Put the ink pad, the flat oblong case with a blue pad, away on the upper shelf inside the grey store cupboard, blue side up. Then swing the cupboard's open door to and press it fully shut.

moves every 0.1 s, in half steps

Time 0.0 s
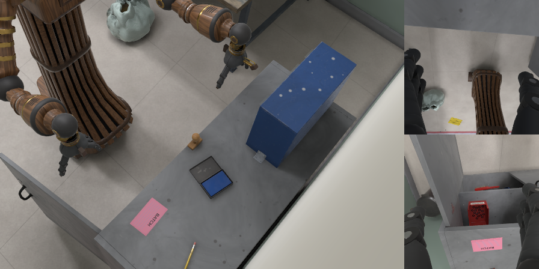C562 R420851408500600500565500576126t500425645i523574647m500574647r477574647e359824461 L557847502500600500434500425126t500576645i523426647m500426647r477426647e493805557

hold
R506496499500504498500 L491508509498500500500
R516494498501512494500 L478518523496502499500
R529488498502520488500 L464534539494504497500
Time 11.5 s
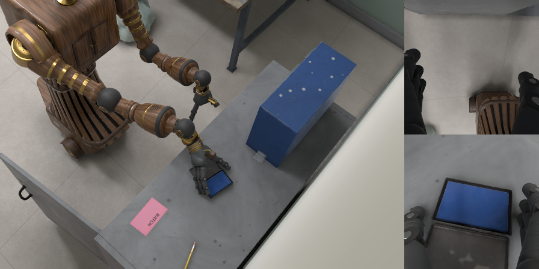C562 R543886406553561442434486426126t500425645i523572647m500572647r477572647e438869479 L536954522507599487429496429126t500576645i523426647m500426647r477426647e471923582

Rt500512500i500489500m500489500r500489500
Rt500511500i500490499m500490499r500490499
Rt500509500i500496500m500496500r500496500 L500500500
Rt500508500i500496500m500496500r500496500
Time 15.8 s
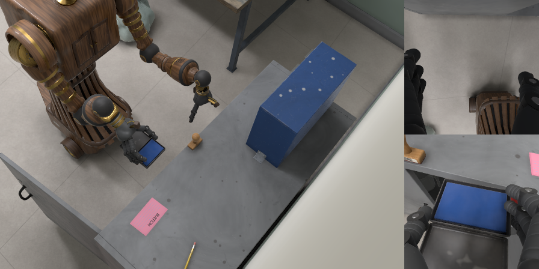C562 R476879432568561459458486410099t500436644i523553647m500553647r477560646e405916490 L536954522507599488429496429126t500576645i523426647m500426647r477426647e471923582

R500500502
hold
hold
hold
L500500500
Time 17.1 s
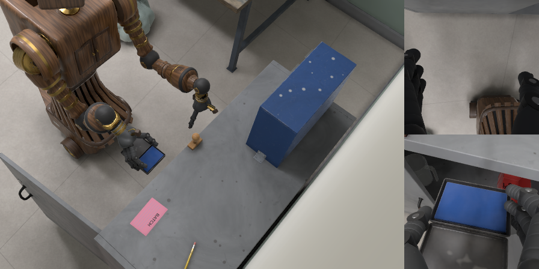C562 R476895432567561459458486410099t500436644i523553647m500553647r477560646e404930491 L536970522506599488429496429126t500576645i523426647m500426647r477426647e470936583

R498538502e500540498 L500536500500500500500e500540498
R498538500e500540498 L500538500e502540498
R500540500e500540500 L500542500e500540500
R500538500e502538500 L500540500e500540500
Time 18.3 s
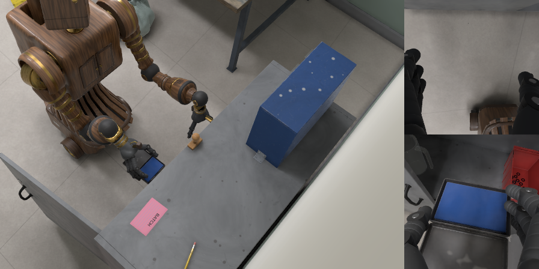C562 R476921432567561459458486410099t500436644i523553647m500553647r477560646e404956491 L536997522506599488429496429126t500576645i523426647m500426647r477426647e470963582

R500538500e502540498 L500538502e500540500
R500536500e503538496 L500536500e500540500
R500528500e507534493 L500528500e502538498
R500516502e507522495 L500516500e502526498
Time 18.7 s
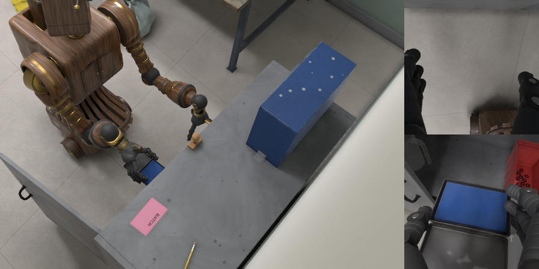C562 R476929432567561459458486410099t500436644i523553647m500553647r477560646e405964490 L536999522506599488429496429126t500576645i523426647m500426647r477426647e471971582

hold
L500500500
R498500500
hold
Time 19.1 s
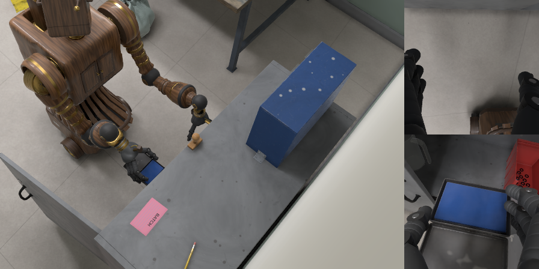C562 R476929432567561459458486410099t500436644i523553647m500553647r477560646e406965490 L537999522506599488429496429126t500576645i523426647m500426647r477426647e471973582

hold
R514514490500498500500
R530532476
R544548460
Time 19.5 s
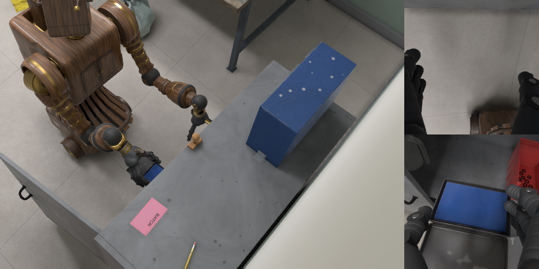C562 R480933429568562460459486410099t500436644i523553647m500553647r477560646e404966489 L536999522506599488429496429126t500576645i523426647m500426647r477426647e471973582

R553558453
R560564450498502500500
R562566448498506500500
R562566448500508500500
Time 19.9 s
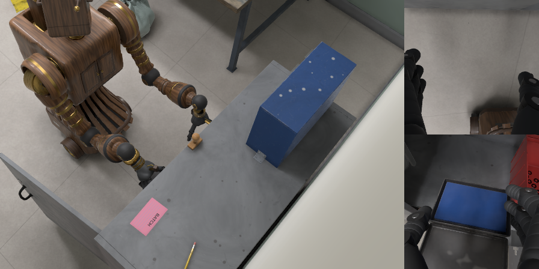C562 R494948418566562458456486411099t500436644i523553647m500553647r477560646e405965487 L536999522506599488429496429126t500576645i523426647m500426647r477426647e471973582

R560568448500508498500
R560566448498508498500
R560566446498510500500
R562566446500510500500
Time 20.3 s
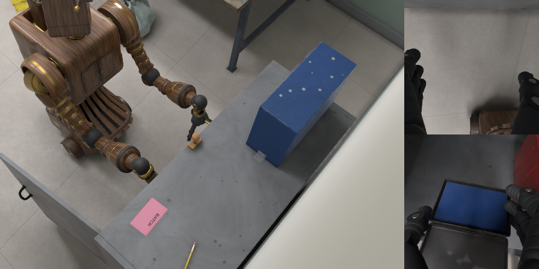C562 R507963406563562454451486414099t500436644i523553647m500553647r477560646e409961484 L536999522506599488429496429126t500576645i523426647m500426647r477426647e471973582

R560564448500510498500
R556560449498510498500
R551558453498510500500
R540556463498508500500
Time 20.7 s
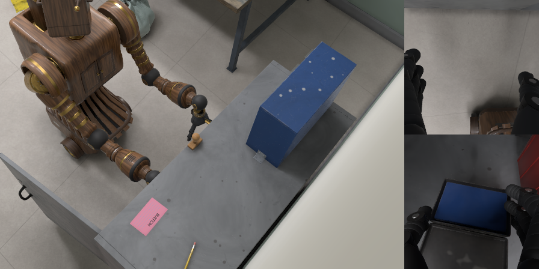C562 R519976395560562449445486418099t500436644i523553647m500553647r477560646e416952478 L537999522506599488429496429126t500576645i523426647m500426647r477426647e471973582

R528556476
R514552486500502500500
R505542495
R500534500
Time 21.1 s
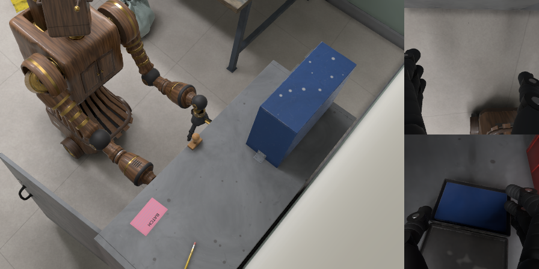C562 R522987392559562448444486418099t500436644i523553647m500553647r477560646e419946474 L536999522506599488429496429126t500576645i523426647m500426647r477426647e471973582

R500526502
R500514500
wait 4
Rt500502501r500496501
Rt500501500r500499500
Rt500499500i500501500m500501500r500501500
Rt500497500i500503500m500503500r500503500
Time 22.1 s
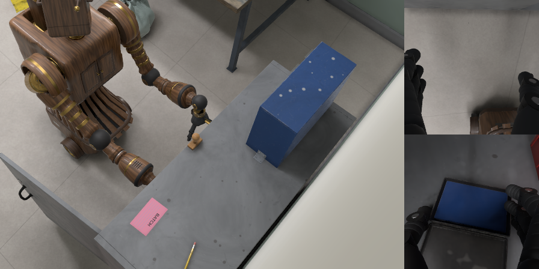C562 R522990392559562448444486419101t500435644i523553647m500553647r477561646e419946474 L537999522506599488429496429126t500576645i523426647m500426647r477426647e471973582

Rt500496500i500505500m500505500r500504500
Rt500494500i500510500m500510500r500506500
Rt500494501i500515500m500515500r500508501
hold
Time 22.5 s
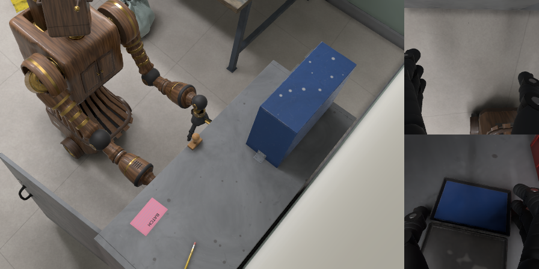C562 R522990392559562448444486419120t500428644i523566647m500565647r477569646e419946474 L536999522506599488429496429126t500576645i523426647m500426647r477426647e471973582

hold
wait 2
Rt500501500
R500492500
R500472500
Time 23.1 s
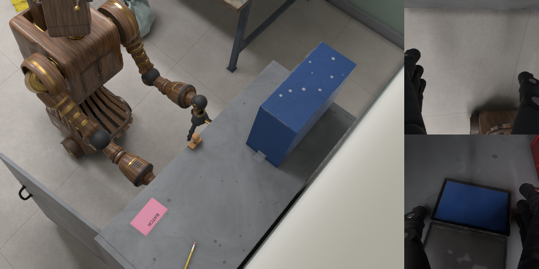C562 R522990392559562448444486418125t500428645i523570647m500570647r477571647e419946474 L536999522506599488429496429126t500576645i523426647m500426647r477426647e471973582

R495450503
R482442512500498502500
R465446521501494504500
R441458532501490508500
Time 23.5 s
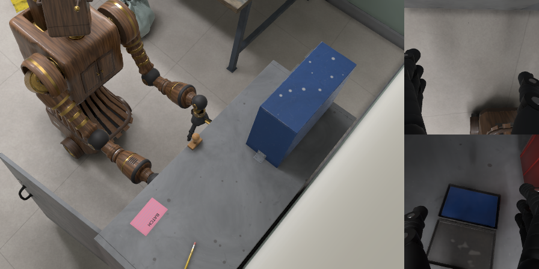C562 R518979395559563450446485417124t500428645i523570647m500570647r477571647e416951477 L536999522506599488429496429126t500576645i523426647m500426647r477426647e471973582

R424466538501488510500
R410472538500486512500
R402476536500486514500
R396480532498484516500
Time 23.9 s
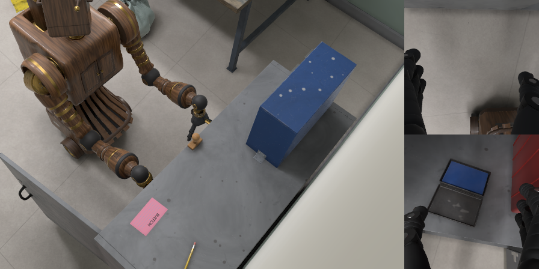C562 R499972403558568455455481413124t500428645i523570647m500570647r477571647e404963481 L536999522506599488429496429126t500576645i523426647m500426647r477426647e471973582

R395482527498484516500
R394482523498484516500
R394482523498484516500
R396482521498486516500
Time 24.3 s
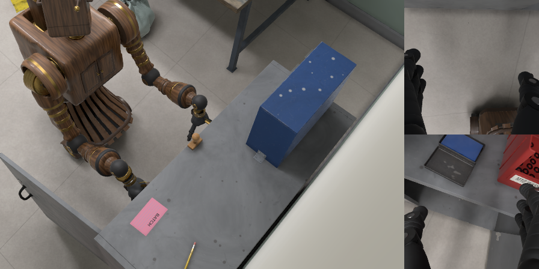C562 R476968409555573460469474409124t500428645i523570647m500570647r477571647e387970479 L537999522506599488429496429126t500576645i523426647m500426647r477426647e471973582

R402484520498486514500
R421486517498488512500
R444490512499492510500
R471494506499496506500
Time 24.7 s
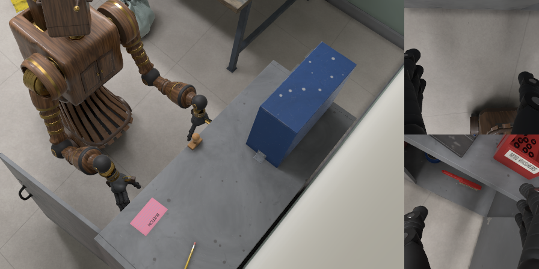C562 R458965412552577463479470407124t500428645i523570647m500570647r477571647e371971474 L536999522506599488429496429126t500576645i523426647m500426647r477426647e471973582

hold
hold
hold
hold
hold
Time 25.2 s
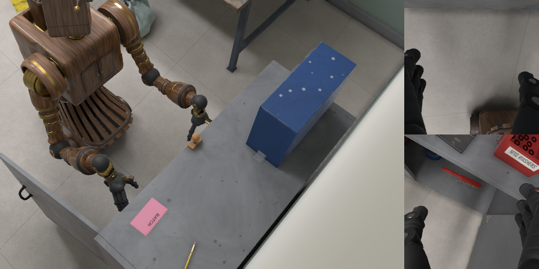C562 R457965413552577463479469407124t500428645i523570647m500570647r477571647e370971473 L536999522506599488429496429126t500576645i523426647m500426647r477426647e471973582

R500494500 L500494500
R500486500e500486498 L500486500e500488500
R500476500e498476500 L500476500e500476500
R498468500e498468500 L500468500e500468500
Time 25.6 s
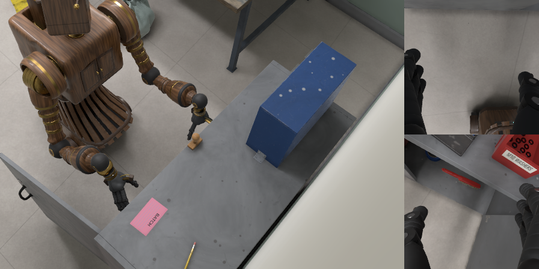C562 R457961413552577463479469407124t500428645i523570647m500570647r477571647e371968473 L537999522506599488429496429126t500576645i523426647m500426647r477426647e471970582

R498464500e500464500 L498464500e500464500
R500456500e502458498 L500456500e500460500
R500446502e505456495 L500448502e502456498
R500452502e503456496 L500452500e502458498
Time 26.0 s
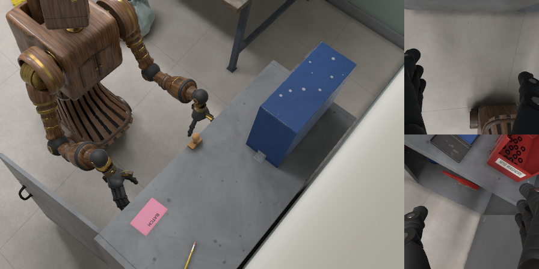C562 R457951413552577463479469407124t500428645i523570647m500570647r477571647e371960473 L536990522506599488429496429126t500576645i523426647m500426647r477426647e471961582

R500458500e500458498 L500456500e500458498
R500460500e500458500 L500458500e500458500
R500458500e500458500 L500458500e500458500
R500458500e500458498 L500458502e500458500
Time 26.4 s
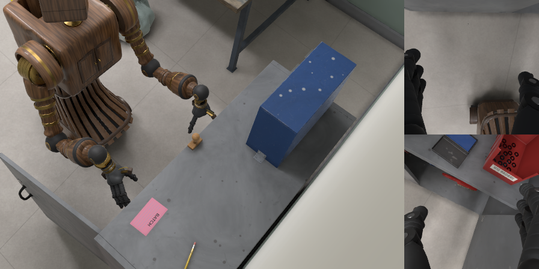C562 R457942413552577463479469407124t500428645i523570647m500570647r477571647e371950473 L537981522506599488429496429126t500576645i523426647m500426647r477426647e471952582

R500460500e500458500 L500460500e500460500
R500458500e500458500 L500458500e500460500
R498460502e500460500 L498460500e500460500
R498460502e500460500 L498460500e500460500
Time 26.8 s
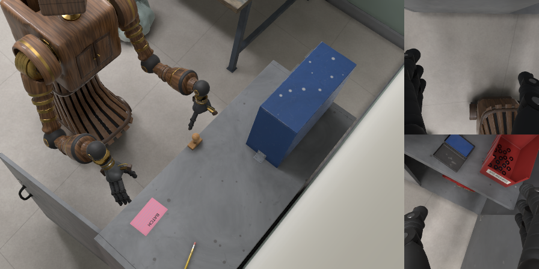C562 R457933413552577463479469407124t500428645i523570647m500570647r477571647e371941472 L536972522506599488429496429126t500576645i523426647m500426647r477426647e471943582

R500458500e500460498 L500458500e500460500
R500458500e502458498 L500458500e500460500
R500462500e500460500 L500460502e500460502
R500460500e500460500 L500460502e500460500
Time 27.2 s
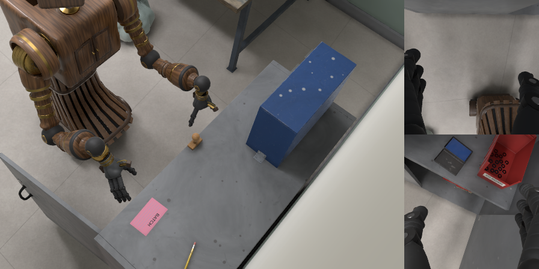C562 R457924413552577463479469407124t500428645i523570647m500570647r477571647e371933472 L536963522506599488429496429126t500576645i523426647m500426647r477426647e471935582

R500460500e500460500 L500460500e500460500
R500458502e500458498 L500458500e500460500
R500460502e500460500 L500460500e500460500
R500460500e500460500 L500460500e500460500
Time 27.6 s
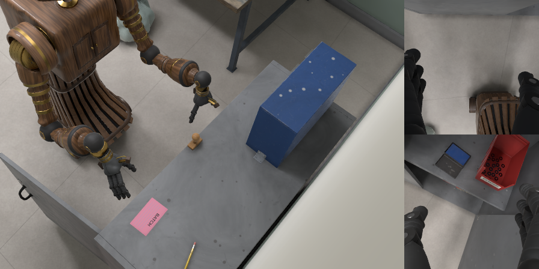C562 R457916413552577463479469407124t500428645i523570647m500570647r477571647e371924473 L536955522506599488429496429126t500576645i523426647m500426647r477426647e471926582

R500460500e500460500 L500460500e500460500
R500460500e500460500 L500460500e500460500
R500460500e500460500 L500460500e500460500
R498460500e500460500 L500460500e500460500
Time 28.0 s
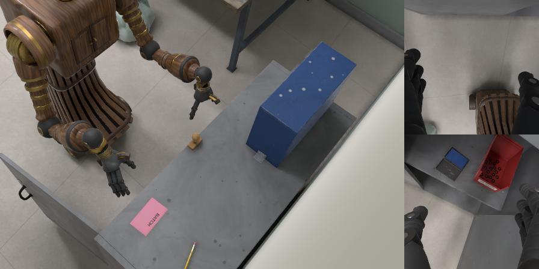C562 R457907413552577463479469407124t500428645i523570647m500570647r477571647e371915473 L537946522506599488429496429126t500576645i523426647m500426647r477426647e471917582

R498458500e500460500 L500460500e500460500
R500458502e500460500 L498460502e500460500
R500460502e500460500 L498460502e500460500
R500466500e498462502 L500464500e498460502
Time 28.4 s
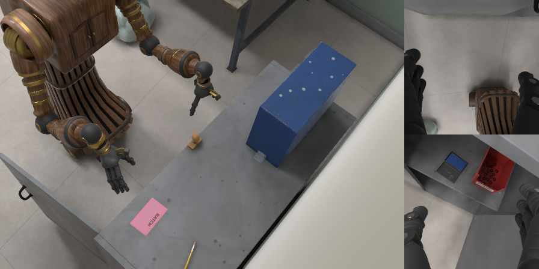C562 R457898413552577463479469407124t500428645i523570647m500570647r477571647e371906473 L536937522506599488429496429126t500576645i523426647m500426647r477426647e471908582

R500474500e495464505 L500472500e498462502
R500482500e497476504 L500482500e498474502
R500490500
hold
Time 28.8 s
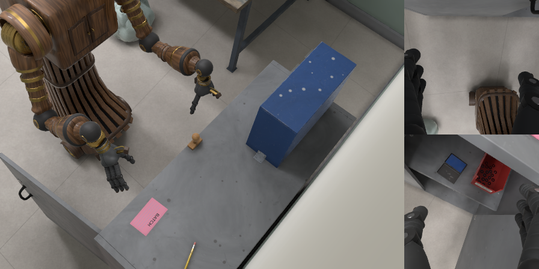C562 R457895413552577463479469407124t500428645i523570647m500570647r477571647e370901473 L536934522506599488429496429126t500576645i523426647m500426647r477426647e471903582

hold
hold
hold
R487494490499492506500t500505500i500495500m500495500r500495500
R475490478498486512500
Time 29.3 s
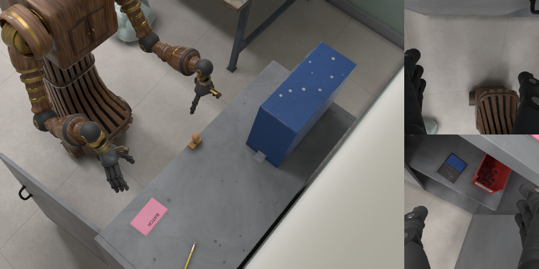C562 R456895412551578464482469407123t500429645i523569647m500569647r477570647e370900472 L536934522506599488429496429126t500576645i523426647m500426647r477426647e471903582

R460486466500480516500
R452482457501474518500t500503500i500496500m500496500r500496500
R446476452499470520500t500503500i500496500m500496500r500496500
R442476451499470520500i500496500m500496500r500496500
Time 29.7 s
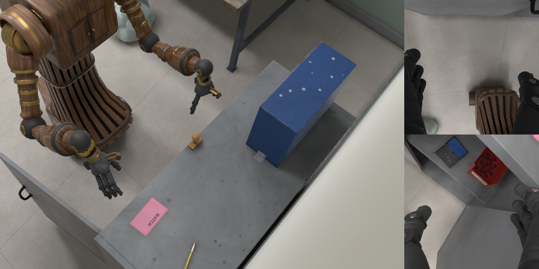C562 R447891403546584472504467406111t500434645i523563647m500563647r477564647e361891458 L536934522506599488429496429126t500576645i523426647m500426647r477426647e471903582

R440476451499470520500t500503500i500496500m500496500r500496500
R436474450499468518500t500503500i500496500m500496500r500496500
R432476450499468518500t500503500i500496500m500496500r500496500
R428476451499468518500t500503500i500496500m500496500r500496500
